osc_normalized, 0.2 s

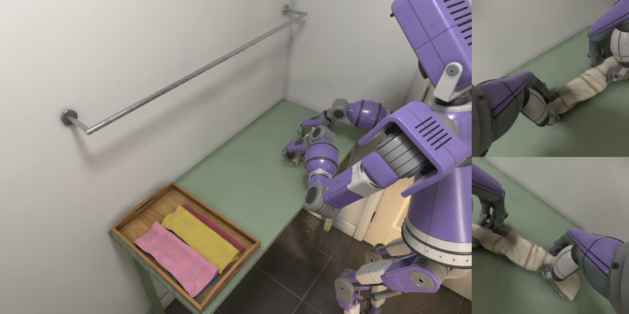R 559 -89 17, -2 9 -100, 93 36 2, 22, tips 15 29 125, 21 66 126, 4 65 125, -12 67 121. L 499 41 17, 5 -7 -100, -93 -36 -2, 29, tips 15 -25 125, 21 -67 125, 4 -71 125, -12 -67 122. Base. Camera -184 840 972, 60 -43 -68, -59 -80 -2

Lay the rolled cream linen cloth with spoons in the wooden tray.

[0.000, 0.000, 0.000, 0.000, 0.000, 0.000, 0.77, 0.000, 0.019, -0.002, 0.000, -0.026, -0.002, 0.000, -0.019, 0.000, 0.000, -0.016, 0.000, 0.000, -0.003, 0.003, 0.000, 0.000, 0.000, 0.57, 0.000, -0.018, 0.000, 0.000, 0.018, 0.001, 0.000, 0.018, 0.001, 0.000, 0.020, 0.000, 0.000, 0.000, 0.000]
